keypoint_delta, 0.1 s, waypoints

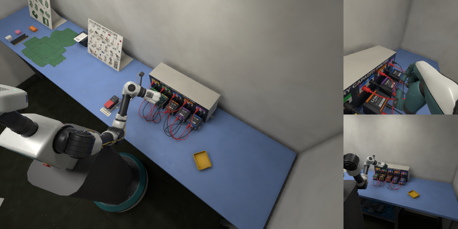R -85 980 663, 44 86 25, 83 -28 -49, 10, tips 17 29 106, 17 65 108, 7 43 74, -10 40 66, -21 39 59. Base. Camera 1207, -2 87 49, 100 3 0

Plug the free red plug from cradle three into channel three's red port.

done
